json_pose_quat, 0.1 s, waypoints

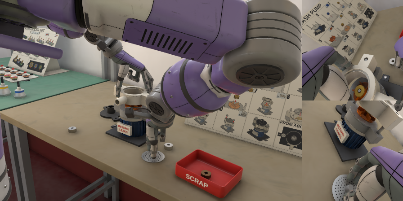R 389 -139 23, 0 0 -100, 77 64 -1, 25, tips 15 27 124, 23 67 125, 6 67 125, -10 40 66. L 469 0 152, -2 -3 -100, -77 63 0, 84, tips 14 2 125, 23 -98 127, 6 -95 126, -10 -43 56. Base. Camera -167 -525 416, 77 55 -33, 59 -81 3
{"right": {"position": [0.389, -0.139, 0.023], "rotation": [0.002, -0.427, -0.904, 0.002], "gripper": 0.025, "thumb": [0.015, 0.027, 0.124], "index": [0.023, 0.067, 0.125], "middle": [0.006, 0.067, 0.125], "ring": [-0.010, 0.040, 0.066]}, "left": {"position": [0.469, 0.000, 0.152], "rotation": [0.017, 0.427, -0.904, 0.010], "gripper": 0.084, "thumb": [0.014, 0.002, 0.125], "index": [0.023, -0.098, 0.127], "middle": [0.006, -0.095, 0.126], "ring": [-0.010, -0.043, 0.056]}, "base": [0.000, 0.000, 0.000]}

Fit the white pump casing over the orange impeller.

{"right": {"rotation": [0.002, -0.430, -0.903, 0.002], "thumb": [0.015, 0.026, 0.124], "index": [0.024, 0.067, 0.125], "ring": [-0.010, 0.040, 0.067]}, "left": {"position": [0.468, 0.000, 0.153], "rotation": [0.017, 0.434, -0.901, 0.014], "gripper": 0.068, "thumb": [0.015, -0.021, 0.126], "index": [0.023, -0.090, 0.129], "middle": [0.007, -0.081, 0.125]}}
